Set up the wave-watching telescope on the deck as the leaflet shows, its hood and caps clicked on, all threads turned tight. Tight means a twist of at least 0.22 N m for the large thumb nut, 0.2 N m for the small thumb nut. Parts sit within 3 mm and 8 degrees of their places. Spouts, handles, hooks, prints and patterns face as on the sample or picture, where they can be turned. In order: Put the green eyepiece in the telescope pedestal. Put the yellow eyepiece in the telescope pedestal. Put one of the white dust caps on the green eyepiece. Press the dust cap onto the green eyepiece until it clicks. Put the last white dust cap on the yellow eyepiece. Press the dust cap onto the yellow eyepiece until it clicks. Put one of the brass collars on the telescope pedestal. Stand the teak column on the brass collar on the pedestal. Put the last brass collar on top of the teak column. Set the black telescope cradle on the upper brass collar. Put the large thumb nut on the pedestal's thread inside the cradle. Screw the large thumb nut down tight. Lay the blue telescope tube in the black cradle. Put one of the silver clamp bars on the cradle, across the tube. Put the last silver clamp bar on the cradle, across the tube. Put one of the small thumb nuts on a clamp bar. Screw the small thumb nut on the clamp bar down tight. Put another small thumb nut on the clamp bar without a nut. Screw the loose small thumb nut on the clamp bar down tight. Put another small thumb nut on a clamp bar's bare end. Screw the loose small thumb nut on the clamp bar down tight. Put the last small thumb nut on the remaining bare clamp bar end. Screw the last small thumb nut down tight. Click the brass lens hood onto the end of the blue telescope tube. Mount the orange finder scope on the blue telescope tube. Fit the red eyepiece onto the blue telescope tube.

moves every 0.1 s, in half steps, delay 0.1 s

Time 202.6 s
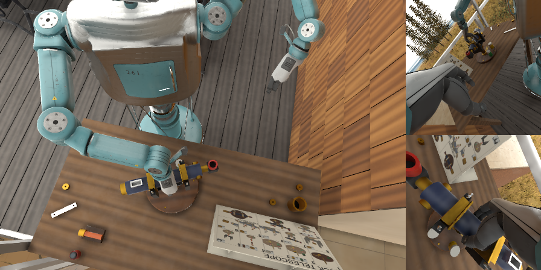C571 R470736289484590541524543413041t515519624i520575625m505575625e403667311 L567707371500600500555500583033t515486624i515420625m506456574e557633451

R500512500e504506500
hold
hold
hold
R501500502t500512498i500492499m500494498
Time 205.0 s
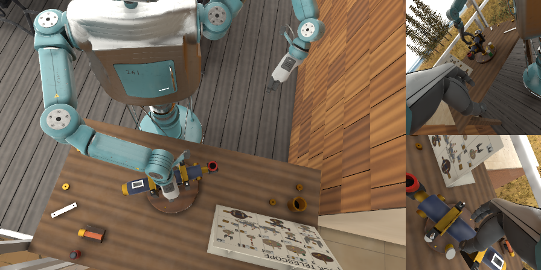C571 R472730285484590541524543413063t515508624i521586626m504585626e406664311 L567707372500600500555500583033t515486624i515420625m506456574e557633451

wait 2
Ri500501500
Rt500496501i501506501m500503500
Rt500488500i502512500m501510500
Rt500483499i502514499m502517500
Rt500485498i502514498m502517499
hold
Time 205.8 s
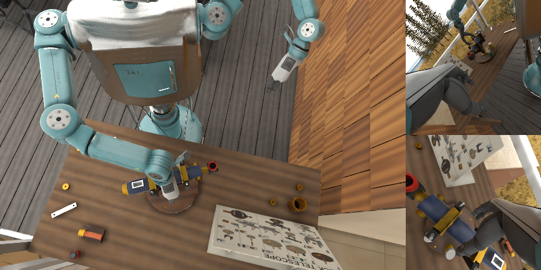C571 R472730284484590541523543413090t515494624i523599626m505598626e406664311 L567707372500600500555500583033t515486624i515420625m506456574e557633451

hold
hold
Rm500501500
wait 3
R500498500t500505501i500496501m500495500
Ri500495501m500494500
Rt500505501i500498500m500499500
Rt500509502i501500500m500498501
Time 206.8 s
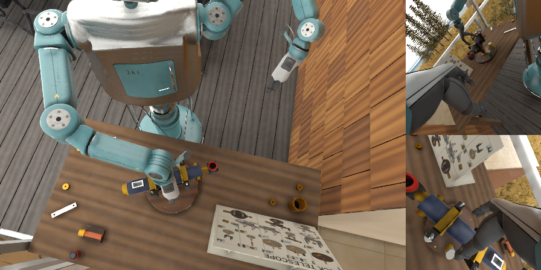C571 R472730284484590541524543413094t515492624i523600626m506602625e406664311 L567707372500600500555500583033t515486624i515420625m506456574e557633451

Rt500500501m500499500
Ri501503499
hold
R490496492497500499500t500505500i500501499m500495500
R471490476494498496500t500511500i500496499m500490500
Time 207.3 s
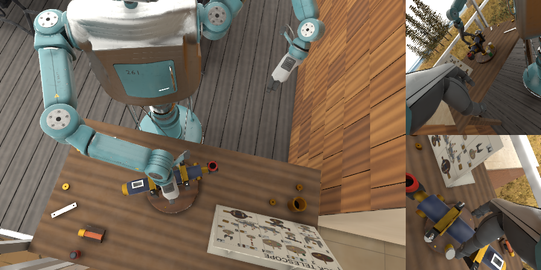C571 R472730284484590540524543413090t515494625i524597627m506600625e406664311 L567707372500600500555500583033t515486624i515420625m506456574e557633451

R448484458491496495500i500496498m500488500
R427484445491494495500t500509499m500488500e434484490
R411486439492496497500t500509499i500494498m500488500
R405490440490496498500t500510500i500489500m500488500
R403496445489496496500t500511500i500487500m500488500
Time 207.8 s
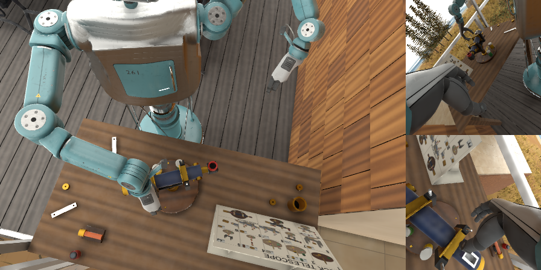C571 R456727272486593533528536411061t515509624i524589625m506582625e392661309 L567707372500600500555500583033t515486624i515420625m506456574e557633451

R398502449491496495500t500510500i500487500m500490500
R395508453491496495500t500509500i500488500m500495500e418500513
R395512457491496495500t501500500i500499500
R395516462489496496500t501508499i500496500m500494499
R394522469490496498500t500502500i500497500m500499500
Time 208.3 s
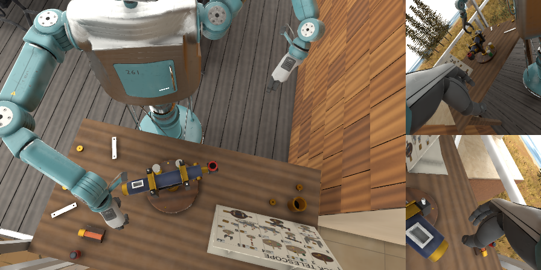C571 R429728259489596525533527409038t515520624i524574625m506572625e371662311 L567707372500600500555500583033t515486624i515420625m506456574e557633451

R393526471492496497500t500506499m500497499
R393530476491494495500t501515496i499491498m500494498e433514530
R393536482491496495500t500499500i500499500m500501500e436514533
R394540488491496495500e441518535
R396544492491496495500e444520541
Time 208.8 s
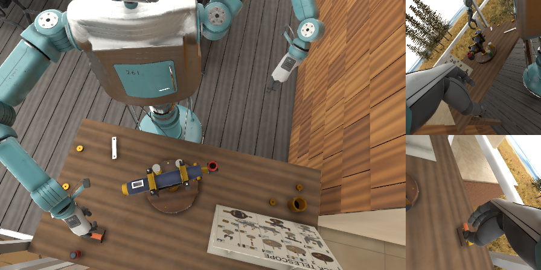C571 R402736252491598516537518409023t516529623i523567625m506567624e353666319 L567707372500600500555500583033t515486624i515420625m506456574e557633451

R398548498491496495500e450522540
R401554505491496495500i500501500e452524544
R404558510491496495500e459524540
R405564518491496495500
R413566526491496495500
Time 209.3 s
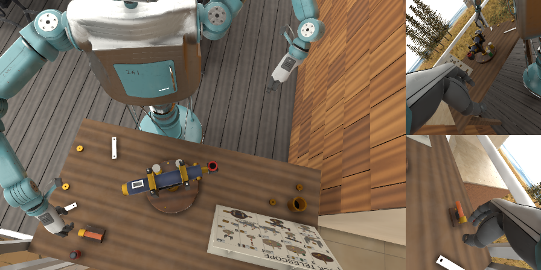C571 R376749252496600508541509409032t515523624i524570625m506570625e340672329 L567707372500600500555500583033t515486624i515420625m506456574e557633451

R422572535491496495500
R431572542491496495500
R450564540491496495500
R470550527494496496500
R489532514
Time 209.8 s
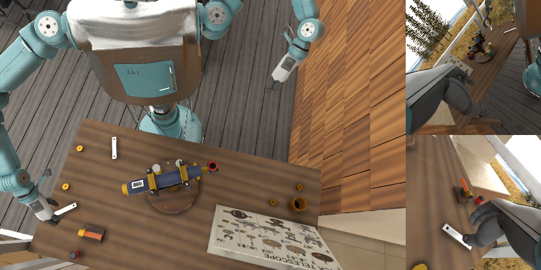C571 R359767261500600501545501411032t515523624i524570625m506570625e333680340 L567707372500600500555500583033t515486624i515420625m506456574e557633451

R498516505498500501500
hold
R500500500500500500500
hold
hold
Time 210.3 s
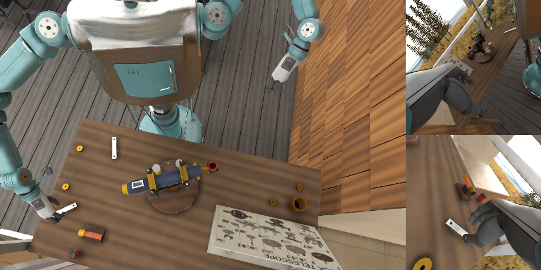C571 R358770262500600500545500411032t515523624i524570625m506570625e333682341 L567707372500600500555500583033t515486624i515420625m506456574e557633451

hold
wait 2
R502520499
R502540499500498500500t500502500i500498500m500498500
R502550499t500504500i500496500m500496500
R499544498i500496500
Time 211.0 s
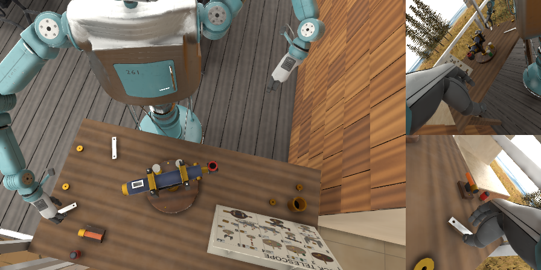C571 R359775262500600500546500411030t515524624i524569625m506569625e334685340 L567707372500600500555500583033t515486624i515420625m506456574e557633451

R500526500t500503500i500496500m500496500
R500510500t500503500i500496500m500496500
Rt500503500i500496500
Rt500503500i500495500m500496500
Rt500503500i500495500m500496500
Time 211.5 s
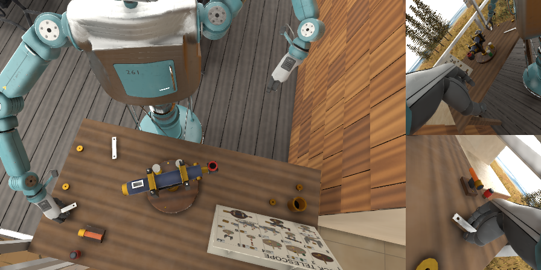C571 R359780262500600500546500411019t516529624i524563625m506563625e338690340 L567707372500600500555500583033t515486624i515420625m506456574e557633451

Rt499503500i500495500m500496500
Rt499499500i500501500m500496500
Rt500506499i499497499m500499499
Rt501513496i499494498m500496498
Rt502519494i499491497m500494497
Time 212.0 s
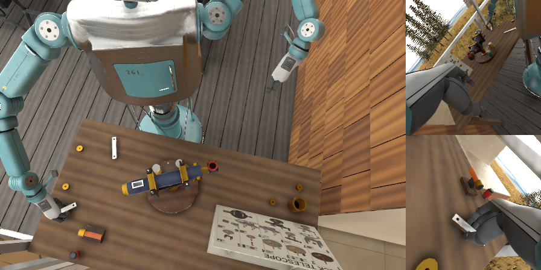C571 R359779262500600500546500411015t515530624i524560625m506560625e338690340 L567707372500600500555500583033t515486624i515420625m506456574e557633451

Rm500493497
Rt502517495i498490497m500492497
hold
hold
R499478498
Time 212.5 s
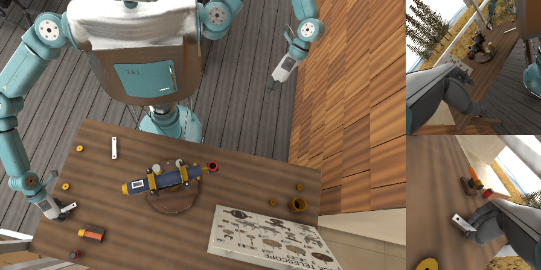C571 R359779262500600500546500411013t515532624i524559626m507560625e338690340 L567707372500600500555500583033t515486624i515420625m506456574e557633451

R502458499500498500500e478462501
R512450503500490500500
R530456508500480500500
R554448513500470500500
R574438517500466500500
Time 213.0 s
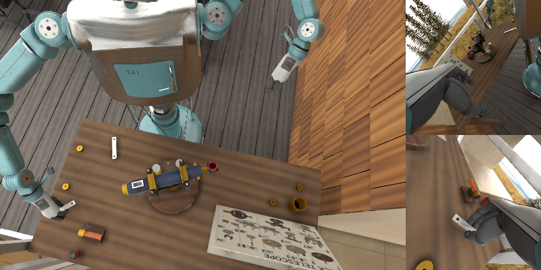C571 R363770263500600499554499416013t515532624i524559626m507560625e334684340 L567707372500600500555500583033t515486624i515420625m506456574e557633451

R583430520500464500500
R586428521502464499500
R586428521502464499500
R588430520502466499500e507472481
R590430519500466500500
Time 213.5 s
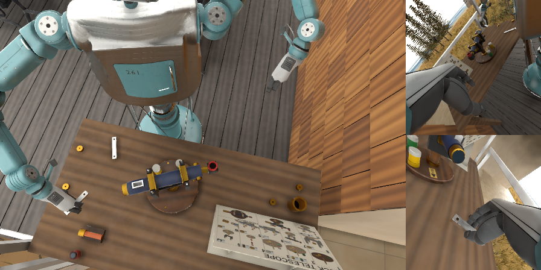C571 R384752268500600500578500437013t515532624i524559626m507560625e332677339 L567707372500600500555500583033t515486624i515420625m506456574e557633451

R590430519500464500500
R589434522502464499500
R589434522502464499500
R590434521500466500500
R592436520500466500500e538480459
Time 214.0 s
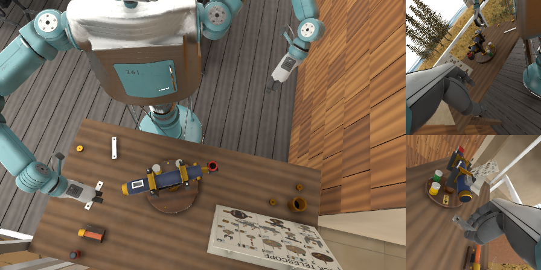C571 R407734273500600500593500465013t515532624i524559626m507560625e336672332 L567707372500600500555500583033t515486624i515420625m506456574e557633450

R593438522499464498500e546480455
R593440522502464499500e554480454
R596444523502466499500t503517494m499492496
R598448522500466500500
R600456523500464500500
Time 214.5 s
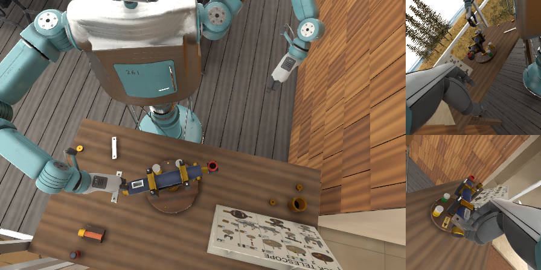C571 R431719279500600500600500495013t516532624i524559626m507560625e349667321 L567707372500600500555500583033t515486624i515420625m506456574e557633451

R602468522500464500500
R593490522499466498500e583496465
R576514518499470498500
R546528510500478500500
R520530504
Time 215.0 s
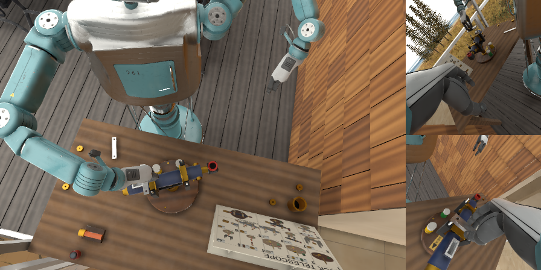C571 R454716284500600500597500525013t516532624i524559626m506559625e369666312 L567707372500600500555500583033t515486624i515420625m506456574e557633451

R503522501
R500508500499500498500
hold
R500500500
hold
hold
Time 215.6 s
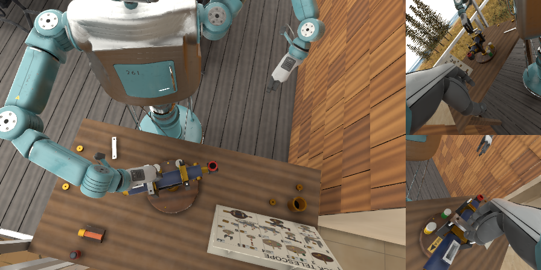C571 R455719285501600499596500527013t516532624i524559626m506559625e372669312 L567707372500600500555500583033t515486624i515420625m506456574e557633451

hold
R500500500503500501500
R497504499508500499500
R497508499510500498500
R497510499
R500510500
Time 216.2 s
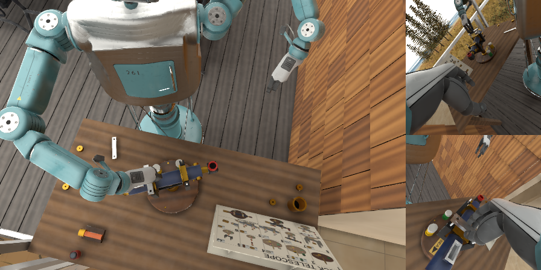C571 R455720285501600504596498527013t516532624i524559626m506559625e373670312 L567707372500600500555500583033t515486624i515420625m506456574e557633451

R500512500
R500512500
R500512500
R500512500
R498512501
